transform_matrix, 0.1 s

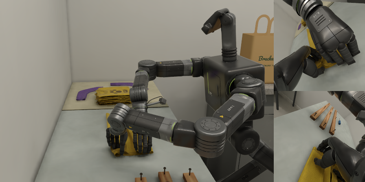R 446 167 18, 0 2 -100, -3 100 2, 30, tips 15 25 124, 21 69 125, 4 71 125, -13 68 122, -28 70 109. L 548 172 19, 0 -2 -100, -6 100 -2, 30, tips 15 -26 123, 21 -70 125, 4 -71 125, -13 -69 122, -28 -71 109. Base. Camera 607 1147 587, -12 -94 -31, -99 12 1
right matrix: -1.000 -0.025 0.001 0.446 -0.025 0.999 0.025 0.167 -0.001 0.025 -1.000 0.018; gripper: 0.030; thumb: 0.015 0.025 0.124; index: 0.021 0.069 0.125; middle: 0.004 0.071 0.125; ring: -0.013 0.068 0.122; little: -0.028 0.070 0.109
left matrix: -0.998 -0.061 -0.001 0.548 -0.061 0.998 -0.023 0.172 0.003 -0.023 -1.000 0.019; gripper: 0.030; thumb: 0.015 -0.026 0.123; index: 0.021 -0.070 0.125; middle: 0.004 -0.071 0.125; ring: -0.013 -0.069 0.122; little: -0.028 -0.071 0.109
base: 0.000 0.000 0.000

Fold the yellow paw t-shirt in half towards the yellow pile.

right matrix: -1.000 -0.027 0.001 0.446 -0.027 0.999 0.026 0.165 -0.001 0.026 -1.000 0.017; gripper: 0.003; thumb: 0.017 0.047 0.117; index: 0.021 0.057 0.122; middle: 0.004 0.065 0.123; ring: -0.013 0.065 0.122; little: -0.028 0.067 0.109
left matrix: -0.998 -0.062 -0.003 0.548 -0.062 0.998 -0.018 0.171 0.004 -0.018 -1.000 0.016; gripper: 0.003; thumb: 0.017 -0.047 0.117; index: 0.020 -0.059 0.123; middle: 0.004 -0.065 0.124; ring: -0.013 -0.066 0.122; little: -0.028 -0.069 0.109
